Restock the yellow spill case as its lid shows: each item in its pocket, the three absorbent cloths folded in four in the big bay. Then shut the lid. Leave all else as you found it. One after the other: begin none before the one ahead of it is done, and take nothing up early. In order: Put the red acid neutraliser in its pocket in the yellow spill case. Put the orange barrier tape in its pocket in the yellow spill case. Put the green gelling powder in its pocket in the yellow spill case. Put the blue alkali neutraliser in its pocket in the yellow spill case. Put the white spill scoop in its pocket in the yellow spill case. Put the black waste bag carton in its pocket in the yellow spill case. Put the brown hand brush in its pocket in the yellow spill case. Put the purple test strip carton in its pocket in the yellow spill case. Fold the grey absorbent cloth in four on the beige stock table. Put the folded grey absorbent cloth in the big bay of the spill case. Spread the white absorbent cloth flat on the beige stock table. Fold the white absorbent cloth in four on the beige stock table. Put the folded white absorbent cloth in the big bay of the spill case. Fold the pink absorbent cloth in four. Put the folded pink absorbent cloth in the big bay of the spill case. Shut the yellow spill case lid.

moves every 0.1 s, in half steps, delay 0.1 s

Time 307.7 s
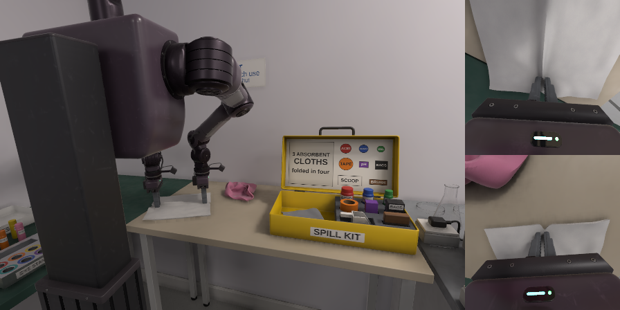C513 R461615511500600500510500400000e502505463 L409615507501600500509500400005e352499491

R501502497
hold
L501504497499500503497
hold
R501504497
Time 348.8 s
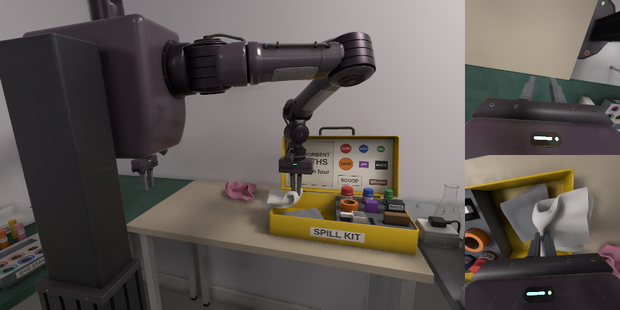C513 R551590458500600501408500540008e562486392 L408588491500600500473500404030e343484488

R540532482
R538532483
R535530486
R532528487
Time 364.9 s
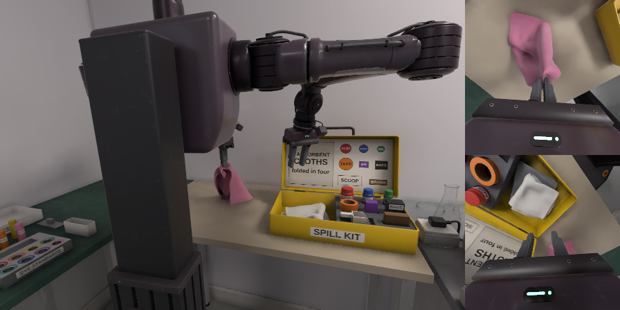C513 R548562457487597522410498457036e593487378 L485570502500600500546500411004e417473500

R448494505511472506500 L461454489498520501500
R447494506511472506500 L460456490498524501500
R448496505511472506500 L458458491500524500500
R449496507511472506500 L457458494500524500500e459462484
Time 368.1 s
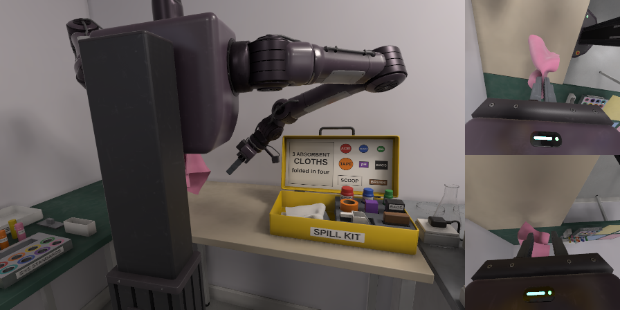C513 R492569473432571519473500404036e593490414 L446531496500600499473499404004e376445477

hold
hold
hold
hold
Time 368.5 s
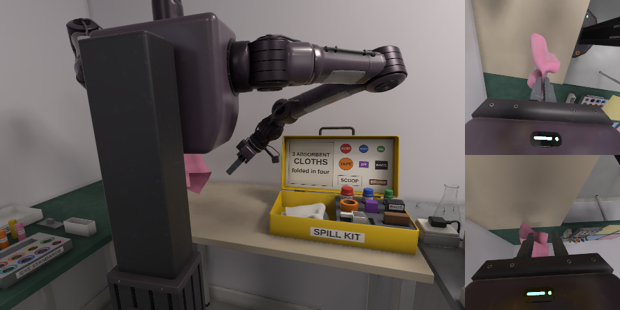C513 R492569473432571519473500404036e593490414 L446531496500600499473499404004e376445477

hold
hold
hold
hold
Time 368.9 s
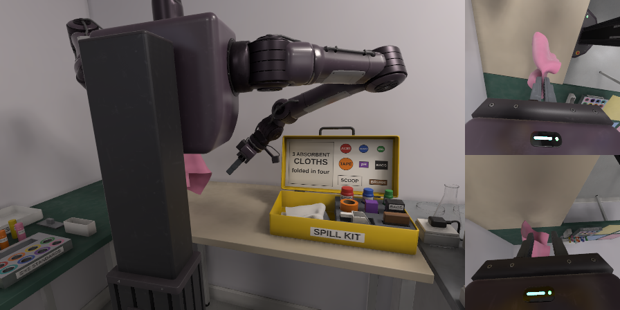C513 R492569473432571519473500404036e593490414 L446531496500600499473499404004e376445477

hold
hold
hold
hold
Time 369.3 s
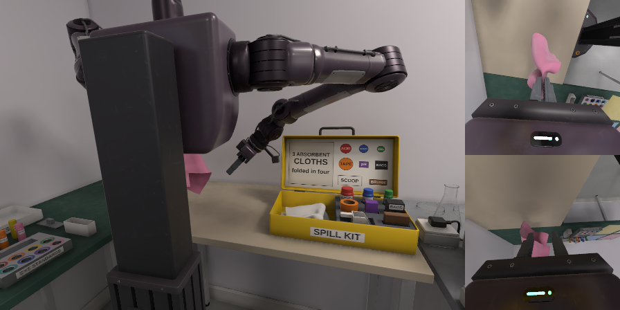C513 R492569473432571519473500404036e593490414 L446531496500600499473499404004e376445477

hold
hold
hold
hold
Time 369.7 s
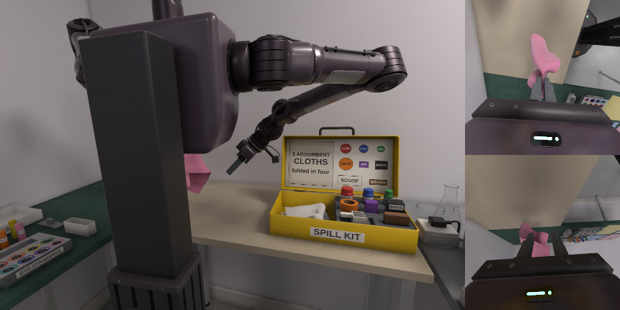C513 R492569473432571519473500404036e593490414 L446531496500600499473499404004e376445477

hold
hold
hold
hold
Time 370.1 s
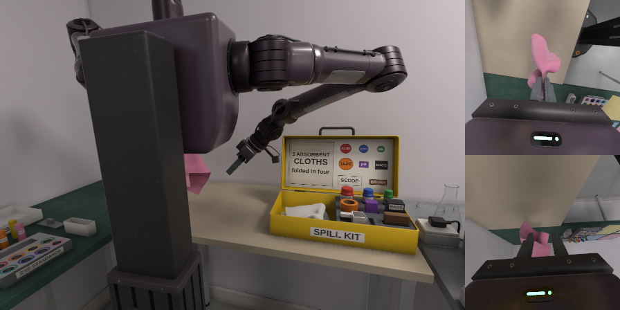C513 R492569473432571519473500404036e593490414 L446531496500600499473499404004e376445477

hold
hold
hold
hold
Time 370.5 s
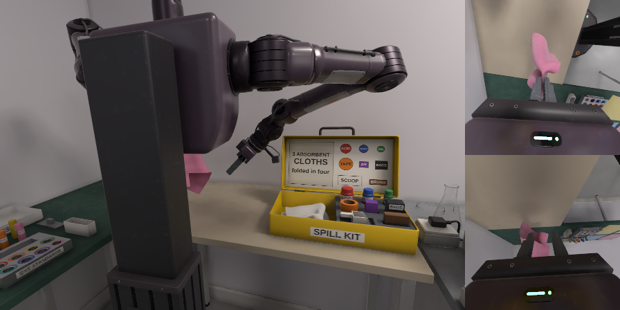C513 R492569473432571519473500404036e593490414 L446531496500600499473499404004e376445477

hold
hold
hold
hold
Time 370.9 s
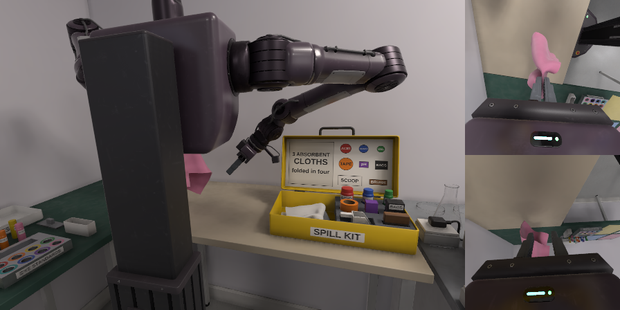C513 R492569473432571519473500404036e593490414 L446531496500600499473499404004e376445477

hold
R496498500501500504492 L497498499500492500500
R491498504502502506500 L497498497500484500500
R488498507503502507500 L498500494500478500500
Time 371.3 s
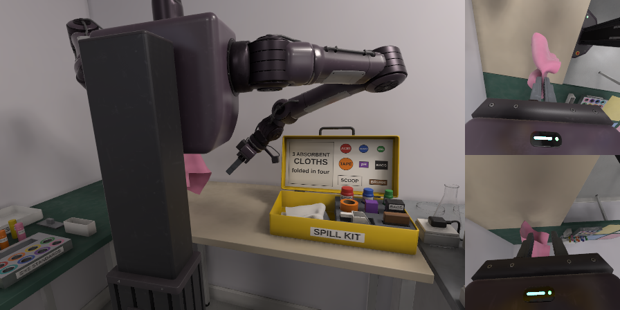C513 R492568473431570519473500404036e593491414 L446531496500600499476499403004e376445477

R484498509506502509500 L498500494500474500500
R484498509506504509500 L496498495500470500500
R485496510504504509500 L496498495500468500500
R485496510504504509500 L495500493500470500500e502490495
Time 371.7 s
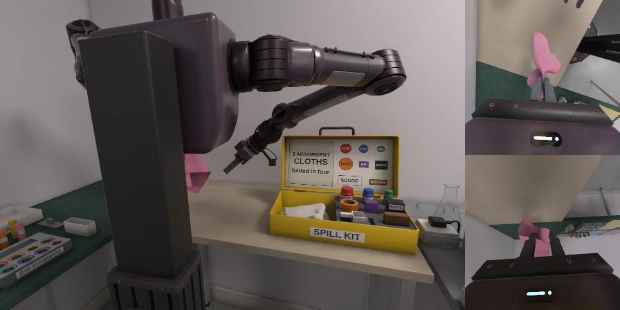C513 R489568475428565523471501404028e592493414 L446531496500600499495499400004e375446478

R484498509504504509500 L495500493500470500500e506482489
R485498506504504509500 L498498494500468500500e504490494
R486496508504504509500 L498498494500468500500
R485496510504504509500 L498498494500470500500
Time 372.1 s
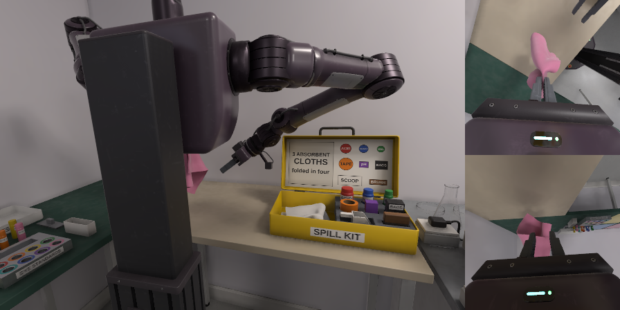C513 R486568478424559526468501405028e592495415 L445532495500600499519499402004e375444476

R485498510504504509500 L496500495500470500500
R485498510506504509500 L496500495500470500500
R484498509506502509500 L497498493500470500500
R484496509504502509500 L497498493500470500500
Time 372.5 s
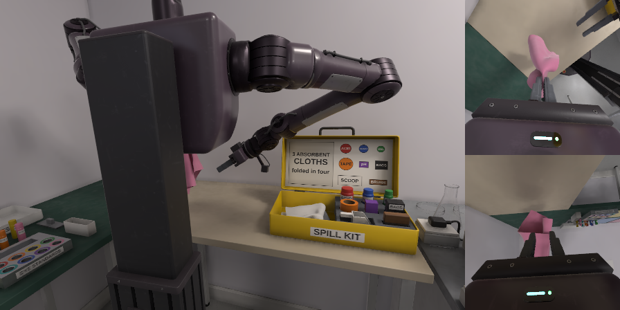C513 R483568480421553530465502406028e591497417 L445532494500600499541499409004e374445476

R486496508504504509500 L498498494500470500500
R486498508504504511500 L498500494501470502500
R486498508504504511500 L496500495501470502500e502496499
R487496510504504509500 L496498495502470499500
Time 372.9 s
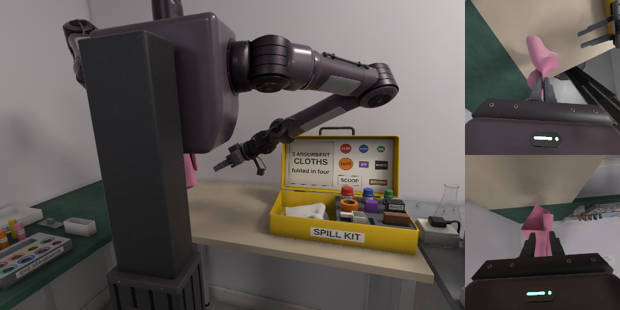C513 R479567483418546534463502407028e590500418 L445531493500600499561499421004e374446477

R484496508504504509500e493508516 L498498494502468499500
R484498508504504509500 L498498494500468500500
R485498510504504509500 L496500495500470500500
R486498508504504509500 L496500495500470500500e502492495
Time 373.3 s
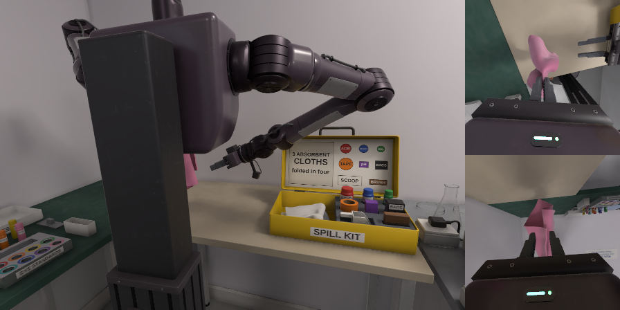C513 R476567485415538537460501408028e589503420 L444531492500600500578500438004e373446476

R486496508506504509500 L498498494500470500500e504482490
R486496508506504509500 L497496493500470500500
R487496510504504509500 L497498493500470500500
R487498510504502509500 L498500494500470500500
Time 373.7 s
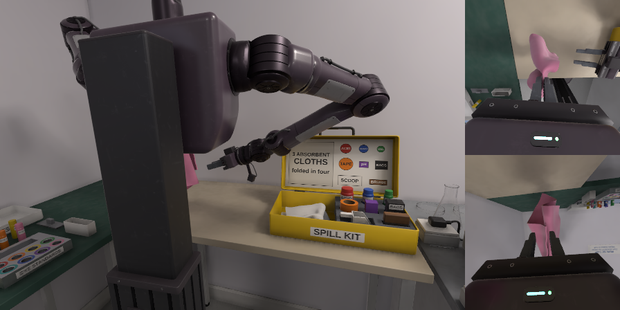C513 R473566487414531541457501410028e587507422 L444531492500600500591500458004e373444475

R486498508504502509500 L496500495500470500500
R488498507503504507500 L496500495500472500500
R487496505503504507500 L498498494500474500500
R491498504503502507500 L500498496501480502500e507494502
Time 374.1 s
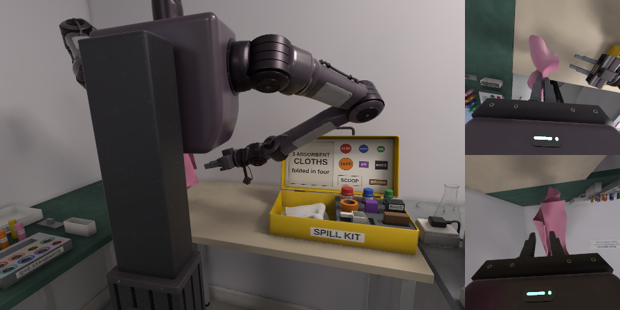C513 R470566490413524543455500411028e585510424 L443532491500600500598500479004e372445475

R495498504 L500498496501486502500
R496498501501502502500 L501498497500492500500
L499498498
hold
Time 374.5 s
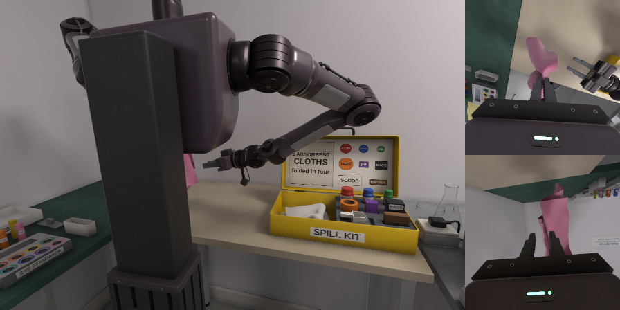C513 R468566491413521545454500411028e584512424 L443531491499600500599501490004e372445475

hold
hold
hold
hold
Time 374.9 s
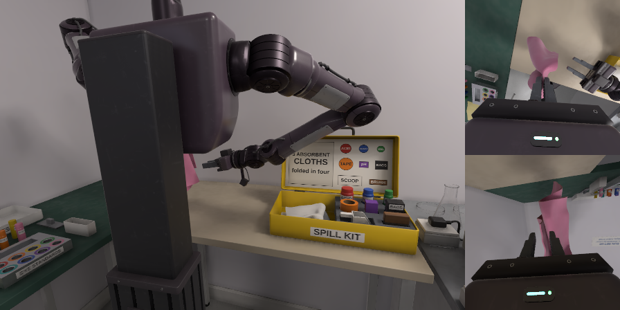C513 R468566491413521545454500411028e584513424 L443531491500600500599500490004e372445475

hold
hold
hold
hold
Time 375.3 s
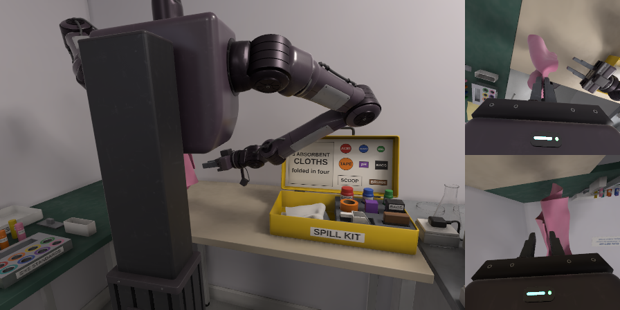C513 R468566491413521545454500411028e584513424 L443531491500600500599500490004e372445475

hold
hold
hold
hold
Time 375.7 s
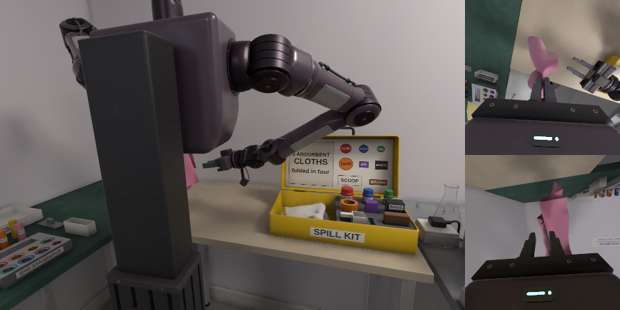C513 R468566491413521545454500411028e584513424 L443531491500600500599500490004e372445475

hold
hold
hold
hold
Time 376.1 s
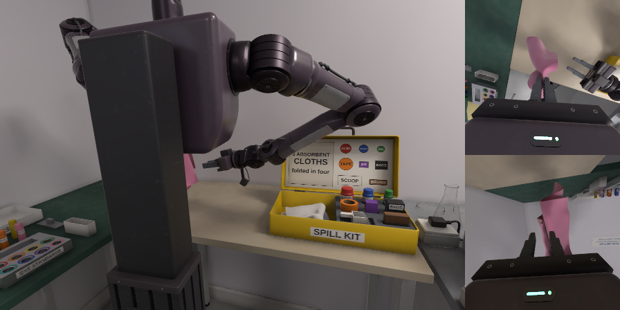C513 R468566491413521545454500411028e584513424 L443531491500600500599500490004e372445475

hold
hold
hold
hold
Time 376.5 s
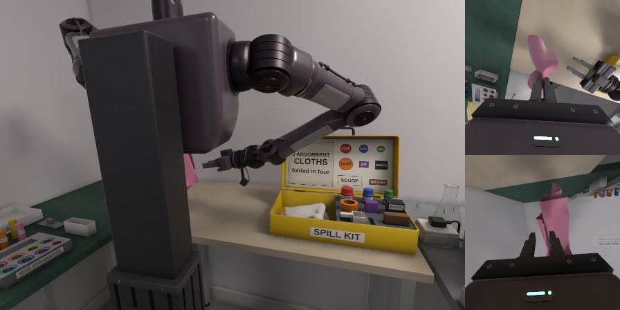C513 R468566491413521545454500411028e584513424 L443531491500600500599500490004e372445475

hold
hold
hold
hold
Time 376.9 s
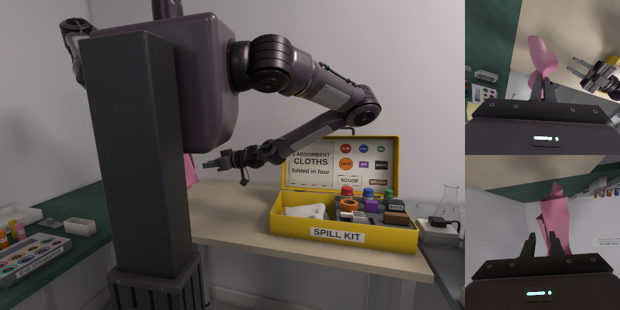C513 R468566491413521545454500411028e584513424 L443531491500600500599500490004e372445475

hold
hold
hold
hold
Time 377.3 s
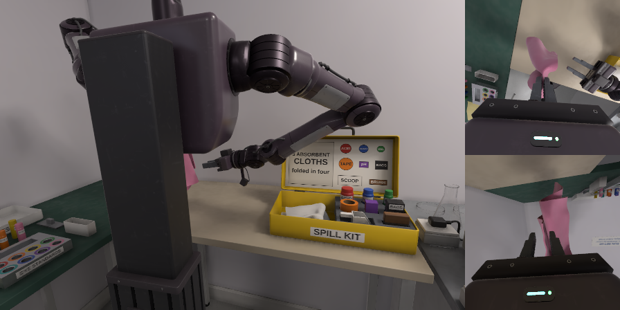C513 R468566491413521545454500411028e584513424 L443531491500600500599500490004e372445475

hold
hold
hold
hold
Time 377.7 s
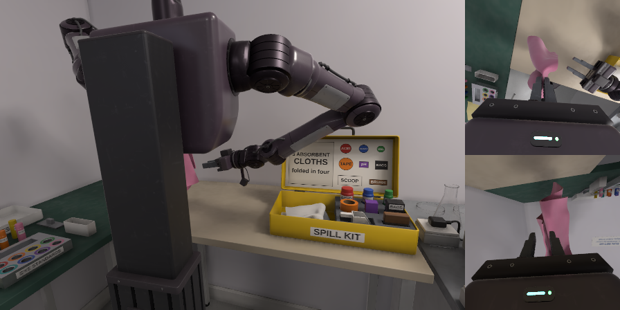C513 R468566491413521545454500411028e584513424 L443531491500600500599500490004e372445475

hold
hold
R499500498502500499508 L499498498500490500500
R499500496 L501496497500482500500
R497502497 L501496497502476499500
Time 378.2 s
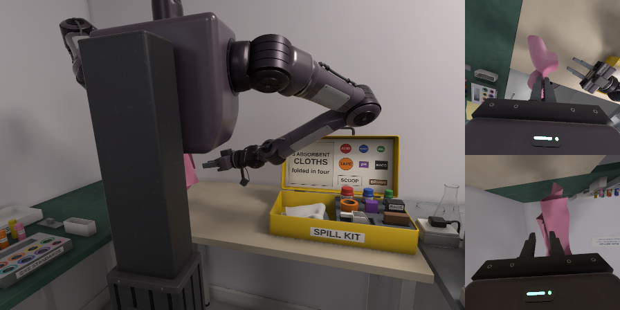C513 R468566491413521545454500411028e584513424 L443531491500600500600500493004e372445475

R497504497501502502500 L501496497502470499500
R497504497 L499494498500468500500
R497504497500502500500 L499494498500468500500
R497502497 L501494497500468500500e506494500
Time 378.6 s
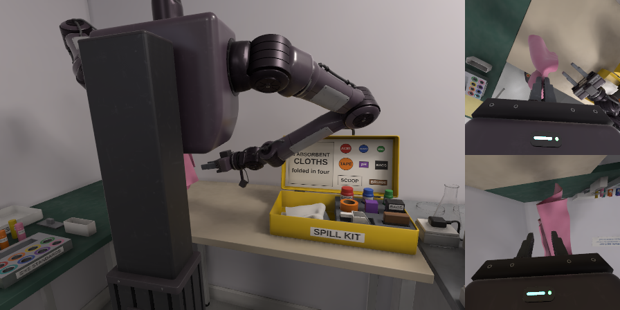C513 R468567491413520546453500412036e584514424 L443531491500600500599500514004e372445475

R497502497500502500500 L501494497500468500500e508484493
R497504497 L502494499500468500500e509482490
R496504495500502500500 L501496497500470500500
R497504497 L501496497500468500500
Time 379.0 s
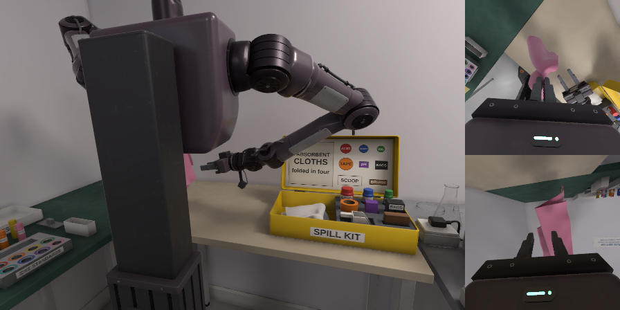C513 R467568491414520547452500412036e583515425 L444530491500600500593500537004e373443474

R495504498501502502500 L502496499500468500500
R495504498 L500494500500468500500
R497502497 L501494497500468500500e504496500
R497502497500502500500 L501494497500470500500
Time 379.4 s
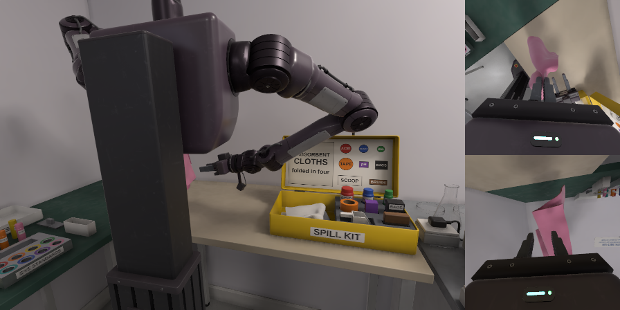C513 R466569490415519548451500413036e582516425 L444529491500600500581500559004e373443474

R496504495 L501494497500470500500
R497504497502502499500 L501496497500468500500
R497504497 L502496499500468500500
R497504497 L502494499500468500500
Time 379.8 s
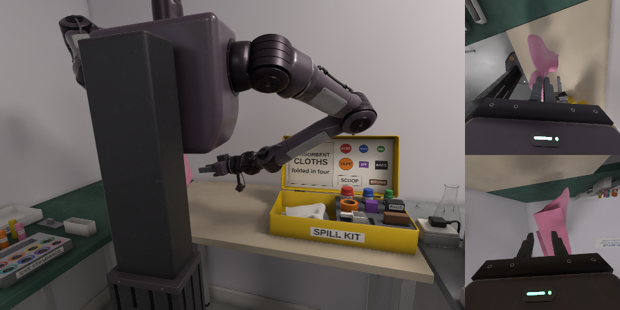C513 R465570490415519550450500414036e582517425 L444528491500600500565500576004e373443474

R497502497501502502500 L501494497500468500500e504494500
R497502497 L501494497500468500500e506486493
R496504495500502500500 L501494497500470500500e506482489
R497504497 L501494497500470500500
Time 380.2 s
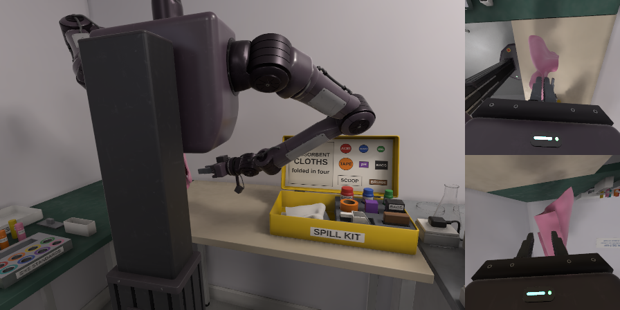C513 R465571490416518550449500414036e581519425 L445527491500600500544500590004e373442474

R497504497500502500500 L501494497500468500500
R497504497 L502496499500468500500
R497504497 L500496500500468500500
R497504497501502502500 L499494498500468500500
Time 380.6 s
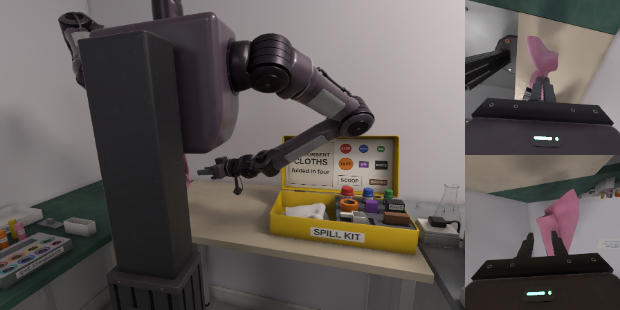C513 R464572490416518552448500415036e580520425 L445526492500600500522500598004e374441473

R497502497 L501494497500468500500e504496500
R497502497 L501494497500468500500
R497504497502502499500 L501494497502470499500
R495504498 L502496499500470500500
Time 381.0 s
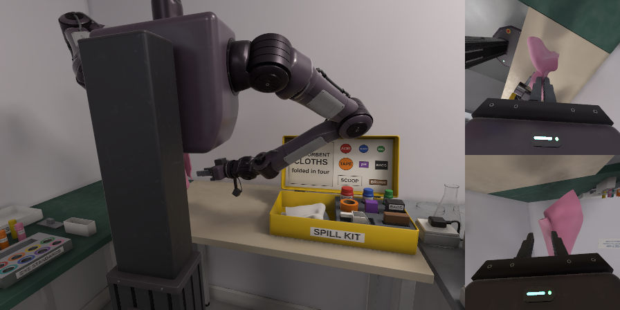C513 R463573489417518552447500415036e579521425 L445525492500600499497501600004e374441473

R494502496500502500500 L502496499500468500500
R497502497 L501496497501470502500
R499502496 L501496497501474502500e509488494
R499502496500502500500 L501496497500480500500e506484487
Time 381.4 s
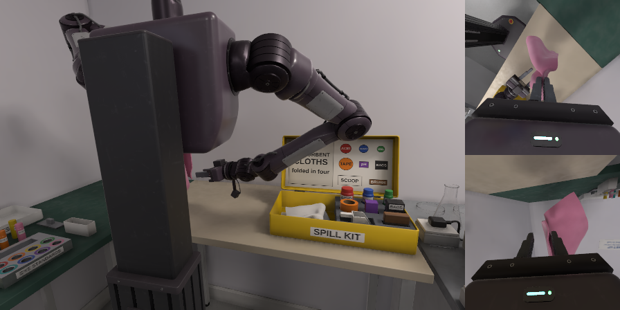C513 R462574489417517554446501416036e579522425 L446524492500600500474500597004e374441474

L501496497500486500500
L499496496500492500500
L499498498
hold
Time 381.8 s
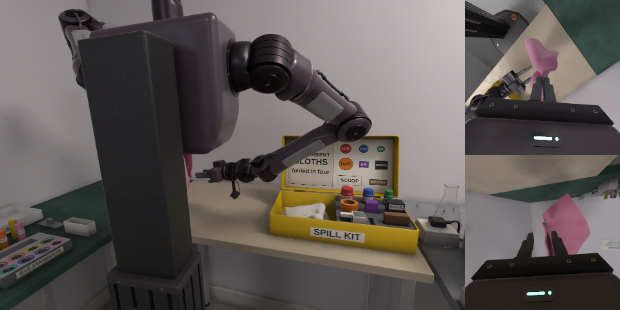C513 R462574489418517554445500417036e579523425 L446524492500600500464500593004e375439472

R499500498
R499500498
hold
hold
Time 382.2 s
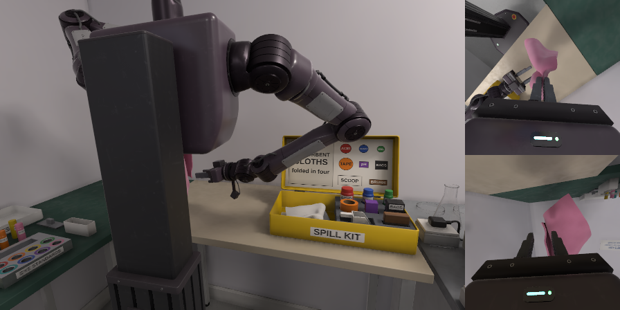C513 R462574489418518554445500417036e578523425 L446524492500600500464500593004e375439472

hold
hold
hold
hold
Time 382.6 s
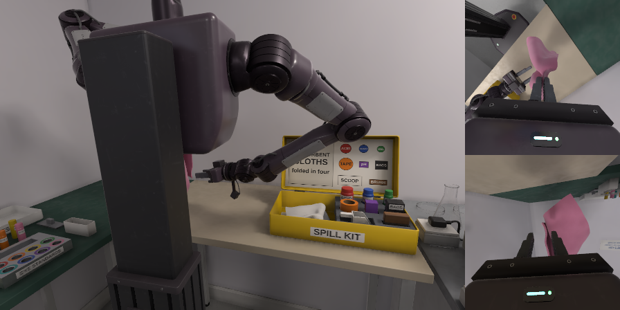C513 R462574489418518554445500417036e578523425 L446524492500600500464500593004e375439472

hold
hold
hold
hold
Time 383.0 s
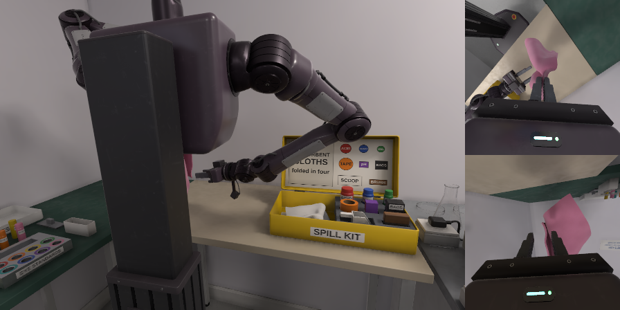C513 R462574489418518554445500417036e578523425 L446524492500600500464500593004e375439472

hold
hold
hold
hold
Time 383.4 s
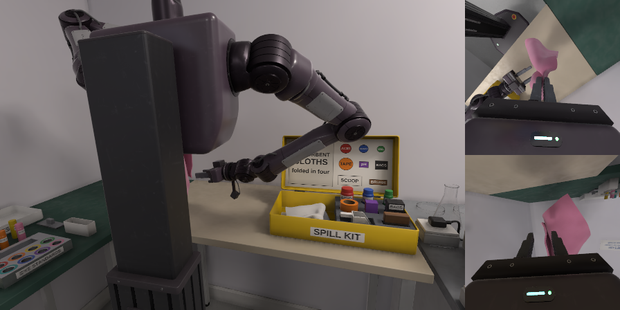C513 R462574489418518554445500417036e578523425 L446524492500600500464500593004e375439472

hold
hold
hold
hold
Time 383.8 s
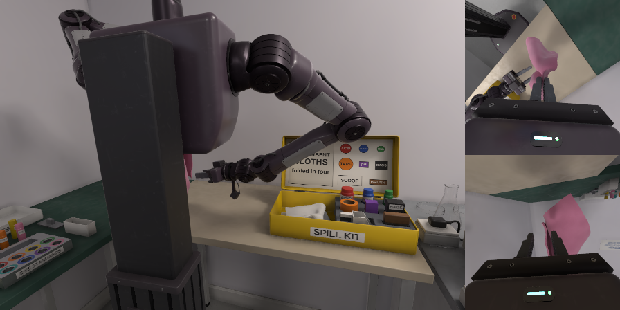C513 R462574489418518554445500417036e578523425 L446524492500600500464500593004e375439472

R494500502501500504491
R487500505504500505500
R480502510505500507500
R477502511505500507500e477516518
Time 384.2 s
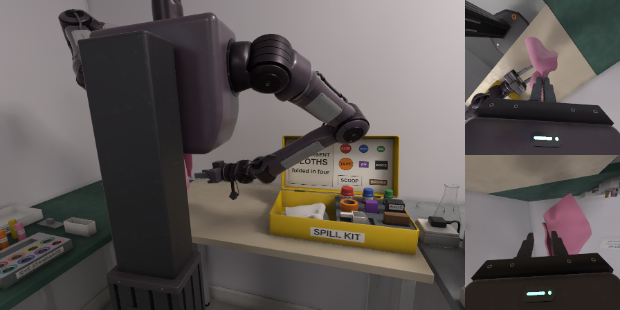C513 R461575490418515555445500417036e577525426 L446524492500600500464500593004e375439472

R477502513505500507500e477516518
R477502513503500507500e476518516 L499500496500498500500
R477502513
R479500513
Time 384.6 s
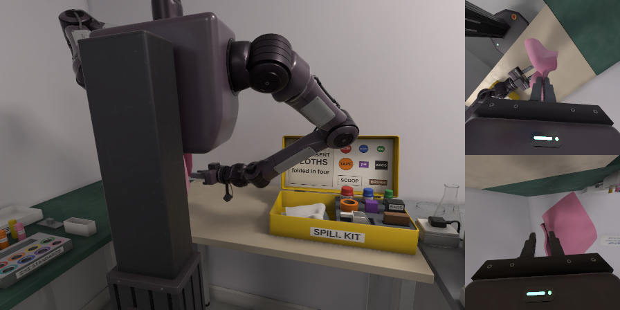C513 R455575493417509555445500416027e572529429 L446524492500600500463500593004e375439472

R480502510
R482500509
R486500508
R490500506
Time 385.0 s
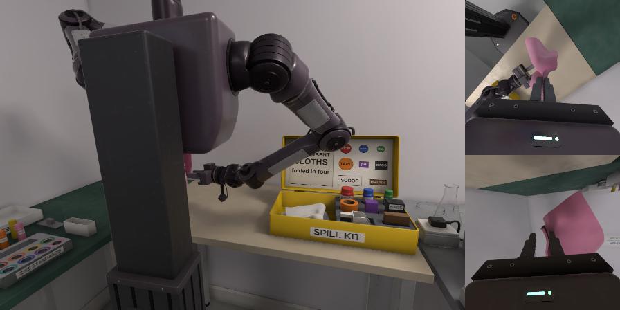C513 R451576496417508555445499416027e568531432 L446524492500600500463500593004e375439472

R494500502
hold
hold
hold
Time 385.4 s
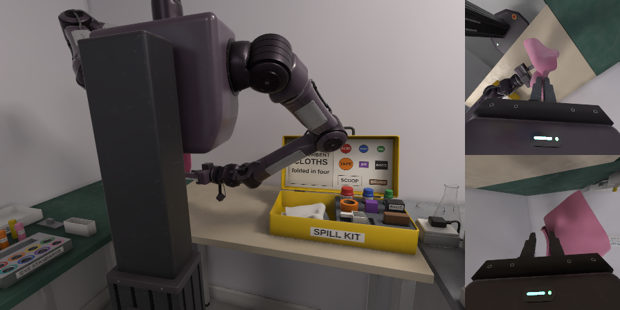C513 R449576497417508555445500416027e567532433 L446524492500600500463500593004e375439472

hold
R501498497
hold
hold
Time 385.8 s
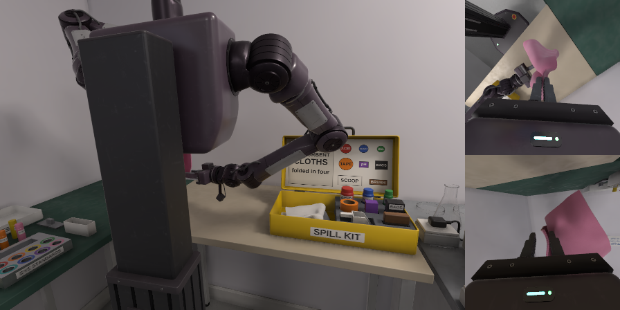C513 R449576497417508555445499416027e567532433 L446524492500600500463500593004e375439472

hold
hold
hold
hold
